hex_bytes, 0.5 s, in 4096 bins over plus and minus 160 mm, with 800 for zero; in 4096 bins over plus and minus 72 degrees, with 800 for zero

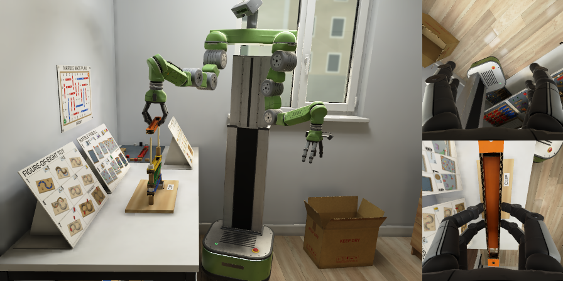R -245 236 1383, -5 100 6, 100 4 4, 24, tips 18 -19 146, 18 20 146, -18 20 146, -18 -20 146. L 555 430 1583, 0 100 0, -63 0 -78, 126, tips 18 74 147, 18 -74 147, -18 -74 147, -18 74 147. Base. Camera 1350, 1 22 98, 100 -4 0

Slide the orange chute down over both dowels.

7EF81287A8088177F2EE2800800800800800800800800800800800800800800800800800800000800800800800800800800800800800800800800800800
